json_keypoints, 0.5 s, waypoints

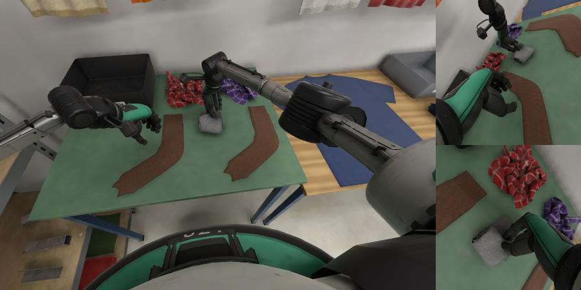R 590 -62 908, -40 -9 -91, 89 17 -41, 6, tips 15 34 125, 21 53 126, 4 56 125, -13 48 122, -27 49 109. L 432 144 1005, 1 1 -100, -82 57 0, 36, tips 15 -21 124, 21 -72 125, 4 -72 126, -13 -73 121, -27 -75 109. Base. Head -9 54. Camera 81 -11 1424, 56 -9 -82, -15 -99 0
{"right": {"points": [638.3, -51.7, 1016.9, 578.4, -64.1, 912.8, 601.4, -59.7, 902.2], "thumb": [15.3, 33.9, 125.2], "index": [21.1, 53.3, 126.2], "middle": [4.3, 55.9, 125.5], "ring": [-12.9, 48.1, 121.9], "little": [-27.3, 49.5, 109.1]}, "left": {"points": [431.3, 143.2, 1124.7, 409.1, 160.0, 1004.7, 454.9, 127.9, 1004.7], "thumb": [14.9, -21.2, 124.3], "index": [21.0, -72.3, 125.3], "middle": [3.6, -72.0, 125.5], "ring": [-12.7, -72.5, 121.3], "little": [-27.2, -74.6, 109.4]}, "base": [0.0, 0.0, 0.000], "head": [-0.150, 0.950]}

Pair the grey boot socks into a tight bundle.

{"right": {"points": [642.0, -51.4, 1009.7, 583.7, -64.6, 905.2, 601.5, -61.1, 896.7], "thumb": [15.1, 38.3, 124.1], "index": [20.9, 50.3, 125.2], "middle": [4.4, 55.1, 125.1], "ring": [-12.7, 48.0, 121.4], "little": [-27.2, 49.5, 109.1]}, "left": {"points": [431.1, 143.1, 1124.8, 408.8, 159.9, 1004.7, 454.9, 127.7, 1004.8], "thumb": [14.8, -22.1, 124.2], "index": [21.0, -72.4, 125.3], "middle": [3.6, -72.2, 125.6], "ring": [-13.3, -73.1, 122.1], "little": [-27.1, -74.8, 109.4]}, "base": [-0.1, -0.1, 0.000]}
